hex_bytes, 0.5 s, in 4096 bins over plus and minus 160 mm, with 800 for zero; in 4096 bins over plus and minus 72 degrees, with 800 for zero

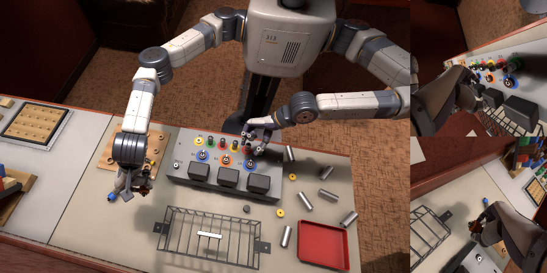R -224 660 176, 33 94 -5, -94 33 -12, 16, tips 15 25 124, 16 67 125, 7 44 64, -10 42 56, -22 41 52. L 128 681 323, -41 68 -60, 56 -33 -76, 31, tips 15 -15 124, 15 -79 125, 6 -44 74, -10 -40 66, -21 -39 60. Base. Camera 854, -4 88 47, 100 4 0

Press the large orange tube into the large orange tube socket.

77D1879E79B08E6AE0FE780080080080080080080080080080080080080080080058980A8BE6895148F5AC6800800800800800800800800800800800800800800800800800800
